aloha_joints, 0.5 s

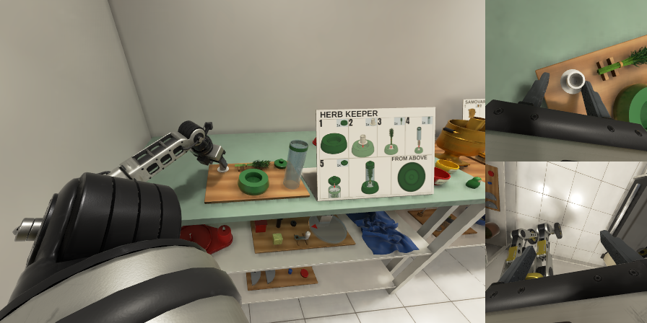R joints 11 112 13 120 -59 98 -147, 296 -359 254, 0 0 -100, 0 -100 0, 110. L joints 143 126 -128 107 -126 73 18, 330 609 49, 48 28 -83, 50 -86 0, 56. Torso joints 379. Base. Head 56 33. Camera 90 74 432, 47 70 -55, 83 -56 0
[2.494, 2.207, -2.234, 1.867, -2.191, 1.276, 0.306, 0.51, 0.183, 1.958, 0.223, 2.089, -1.030, 1.718, -2.574, 1.00, 0.379, 0.000, 0.000, 0.000, 0.979, 0.577]

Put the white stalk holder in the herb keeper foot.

[2.501, 2.185, -2.261, 1.864, -2.186, 1.265, 0.318, 0.50, 0.183, 1.959, 0.224, 2.089, -1.030, 1.718, -2.574, 1.00, 0.379, 0.000, 0.000, 0.000, 0.978, 0.577]
